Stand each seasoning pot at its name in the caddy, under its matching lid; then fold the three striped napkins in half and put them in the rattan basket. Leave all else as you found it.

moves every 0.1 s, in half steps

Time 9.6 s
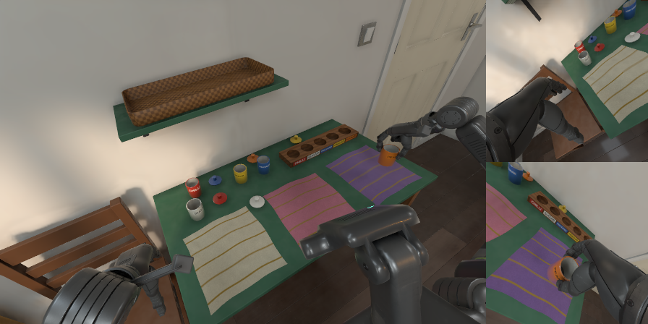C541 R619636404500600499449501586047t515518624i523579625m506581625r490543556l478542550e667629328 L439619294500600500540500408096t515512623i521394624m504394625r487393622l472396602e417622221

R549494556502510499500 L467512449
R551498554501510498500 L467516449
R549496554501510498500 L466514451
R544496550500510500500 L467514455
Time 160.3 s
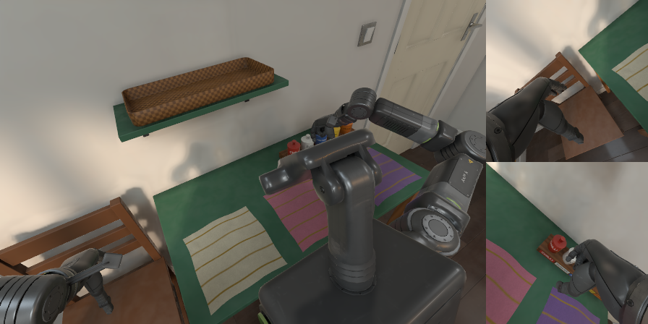C541 R560632419500600500445500583032t515515625i515579626m507543574r490540566l479539560e641610367 L408624298500600500548500412096t515512623i521394624m504394625r487393622l472396602e416620212

Re506464485 Le514462475
Re505462487 Le515462476
Re505458487 Le515458476
Re505456487 Le515456476
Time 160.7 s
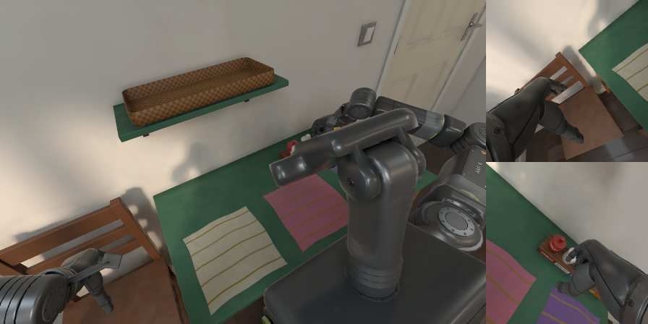C541 R560632419500600500445500583032t515515625i515579626m507543574r490540566l479539560e643602364 L408624298500600500548500412096t515512623i521394624m504394625r487393622l472396602e419612207

Re504456489 Le512454479
Re502462490 Le511458481
Re502464490 Le511460483
Re502458490 Le511454483
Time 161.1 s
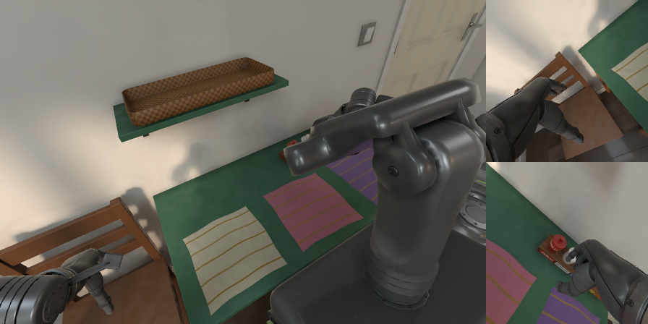C541 R560633419500600500445500583032t515515625i515579626m507543574r490540566l479539560e643594362 L408625298500600500548500412096t515512623i521394624m504394625r487393622l472396602e421603203

Re502452490 Le509446482
Re500456494 Le510446485
Re498462495 Le507456488
Re498464495 Le505458491
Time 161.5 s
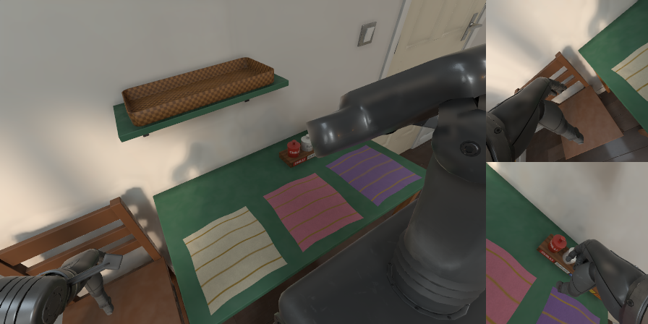C541 R560633419500600500445500583032t515515625i515579626m507543574r490540566l479539560e643585361 L408625298500600500548500412096t515512623i521394624m504394625r487393622l472396602e423593200

R500496500e498460495 Le503452491
Re497460497 Le503450492
Re497466497 Le502458494
Re497470497 Le501460496
